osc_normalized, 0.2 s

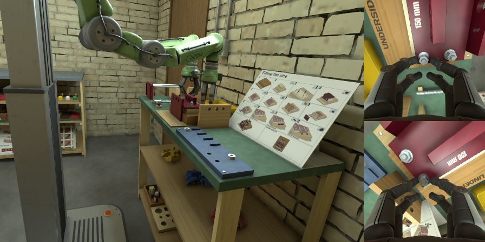R 575 -92 952, -1 0 -100, 56 83 0, 23, tips 18 -20 146, 18 20 146, -18 17 146, -18 -17 146. L 561 96 952, 0 0 -100, -99 13 0, 22, tips 18 18 146, 18 -20 146, -18 -12 144, -18 13 144. Base. Camera 92 -975 1153, 37 88 -29, 93 -36 8

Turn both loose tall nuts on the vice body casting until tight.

[0.012, 0.045, 0.000, -0.001, 0.003, 0.644, 0.64, 0.000, 0.000, 0.000, 0.000, 0.000, 0.000, 0.000, 0.000, 0.000, 0.000, 0.000, 0.000, -0.043, -0.006, -0.004, 0.000, -0.001, 0.636, 0.65, 0.006, 0.005, 0.005, 0.000, 0.000, 0.000, 0.000, -0.016, 0.004, 0.000, 0.010, 0.004, 0.000, 0.000, 0.000]
